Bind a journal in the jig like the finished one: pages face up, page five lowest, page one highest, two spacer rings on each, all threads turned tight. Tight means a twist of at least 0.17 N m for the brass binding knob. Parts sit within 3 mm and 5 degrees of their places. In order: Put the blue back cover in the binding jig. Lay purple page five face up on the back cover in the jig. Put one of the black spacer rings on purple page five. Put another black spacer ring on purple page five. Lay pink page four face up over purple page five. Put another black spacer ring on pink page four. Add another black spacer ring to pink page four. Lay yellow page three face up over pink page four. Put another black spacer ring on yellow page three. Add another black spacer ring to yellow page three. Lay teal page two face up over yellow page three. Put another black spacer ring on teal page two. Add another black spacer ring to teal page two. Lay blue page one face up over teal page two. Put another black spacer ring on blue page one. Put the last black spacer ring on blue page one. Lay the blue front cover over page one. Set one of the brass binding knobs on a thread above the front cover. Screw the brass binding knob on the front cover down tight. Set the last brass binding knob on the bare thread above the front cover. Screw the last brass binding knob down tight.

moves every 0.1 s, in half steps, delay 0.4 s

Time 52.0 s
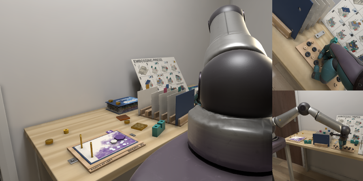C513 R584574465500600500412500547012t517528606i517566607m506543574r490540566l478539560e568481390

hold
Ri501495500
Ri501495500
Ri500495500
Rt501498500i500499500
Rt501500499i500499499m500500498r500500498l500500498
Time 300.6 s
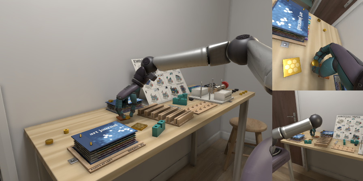C513 R487564428500600500405500470018t515530625i524565625m506562626r490541559l478541553e592500403

R426494379500506500500l500500499e449456482
R426498379500506500500i500496499m500495498r500501499
R426498379499506502500r500501499
R428498379499506502500
R430498380499506502500
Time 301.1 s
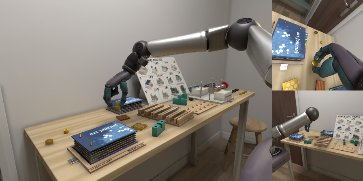C513 R477551411500600500404500473018t515530624i524565625m506562626r490542558l478541552e587488399

R437500393500506500500t500509498
R449506415e440474471
R467508444e459488483
R484506470499502502500i499495499
hold
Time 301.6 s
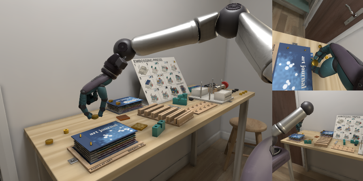C513 R461551386500600500403500477018t515530624i524565625m506562625r490543556l478541551e573478393

R501498496r500500499
Rt501510497
hold
hold
hold
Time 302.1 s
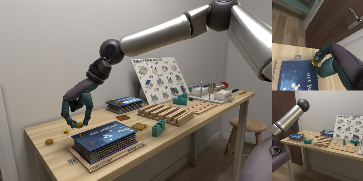C513 R454552374500600500402500479018t515530625i524564626m506562625r490543556l478541551e565474389

R501514503
R501530504
R501536504
R501530503
R502522501
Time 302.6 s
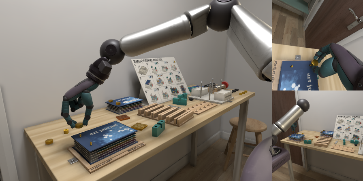C513 R454552374500600500402500479018t515531624i524565626m506562625r490543556l478541551e565474389

R502516501500502500500
R504510501500514500500
R502504501500528500500
R503502499503550499500
R503504499501568498500
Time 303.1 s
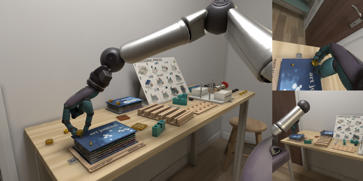C513 R454558375500600500402500479018t515531624i524565626m506562625r490543556l478541551e563476390

R503502499500582500500e434390341
R503498499499588502500
R503494499501592503500t504508498i499494498e426430326
R503492499502598501500
R502492501502602501500
